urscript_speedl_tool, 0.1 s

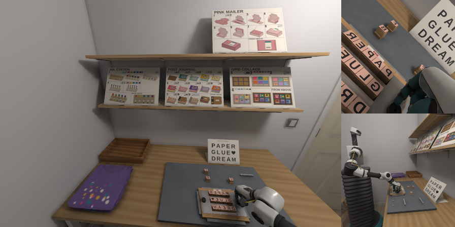R 384 699 411, 1 100 1, -11 -1 99, 6, tips 11 33 124, 15 64 125, 7 43 66, -10 40 58, -21 40 53. Base. Camera 757, 0 37 93, 100 0 0

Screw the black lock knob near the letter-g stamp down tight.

speedl(in_tool([0.000, 0.000, 0.000, 0.00, 0.00, 0.46]), a=5)
rq_move(255)
set_thumb([0.000, 0.000, 0.000])
set_index([0.000, 0.000, 0.000])
set_middle([0.000, 0.000, 0.000])
set_ring([0.000, 0.000, 0.000])
set_little([0.000, 0.000, 0.000])
set_base([0.000, 0.000, 0.00])
